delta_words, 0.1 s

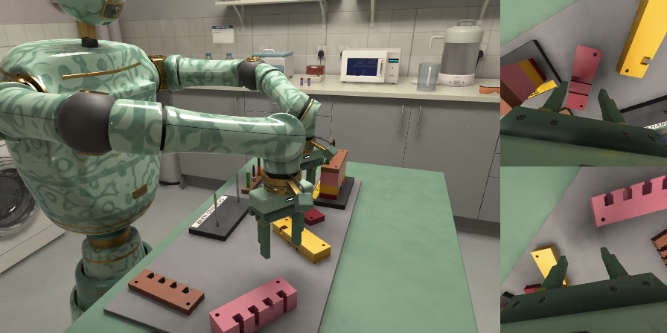R 45 393 546, 0 100 0, -84 -1 -54, 62. L 108 406 774, -1 100 1, -87 -1 -50, 57. Base. Camera 468, -1 39 92, 100 3 0

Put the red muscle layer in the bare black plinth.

R right 0 L right 4 down 16 near 1 tipaway 0
